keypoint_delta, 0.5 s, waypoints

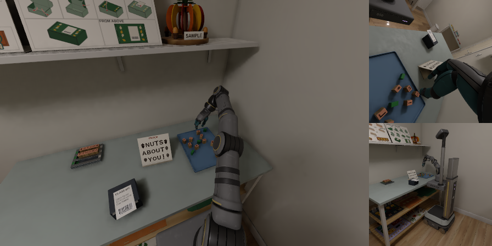R 89 475 575, -9 99 14, -83 0 -55, 18, tips 13 18 105, 13 61 106, 5 37 62. Base. Camera 676, 0 62 79, 100 0 0

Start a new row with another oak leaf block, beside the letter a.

R494665501496500497504500502t500500500i500500500m500500500 B500500500
